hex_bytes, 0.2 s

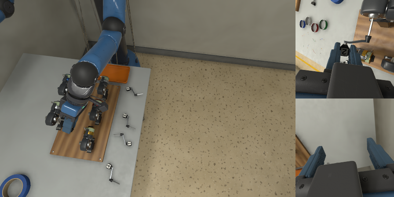R -675 579 327, 0 100 0, -97 0 25, 94. L -278 583 157, -42 75 -51, 11 60 79, 21. Camera 813, 1 91 42, 100 -1 0

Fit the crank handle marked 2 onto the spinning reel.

80080080080080080000081D800814800800800FFF
